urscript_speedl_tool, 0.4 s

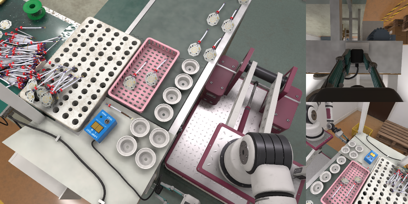R 34 994 26, -82 31 49, -51 0 -86, 35. Camera 1660, 0 92 39, 100 0 0

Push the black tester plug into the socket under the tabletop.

speedl(in_tool([-0.008, 0.001, 0.025, 0.00, 0.00, 0.00]), a=5)
rq_move(255)
